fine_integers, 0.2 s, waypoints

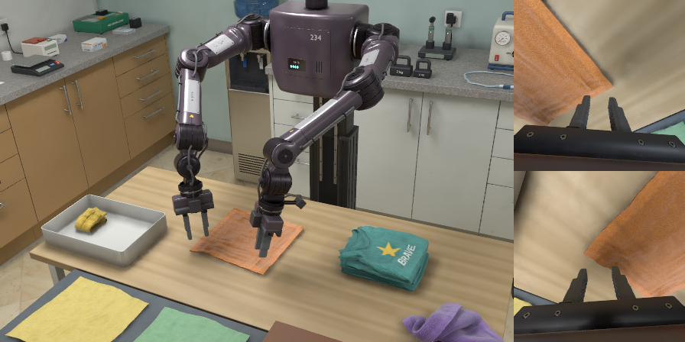R 654 -122 65, 17 17 -97, -71 71 0, 38. L 655 88 73, 17 -17 -97, 71 71 0, 28. Base. Camera 1732 708 985, -76 -44 -47, -47 88 -5
65417,-12211,6486,-11153,26903,1348,3820,65546,8795,7342,11154,26876,-1366,2836,0,0,0

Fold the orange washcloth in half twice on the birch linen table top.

65458,-12213,5937,-11157,26906,1346,3320,65639,8708,6744,11157,26886,-1374,2836,-6,0,0
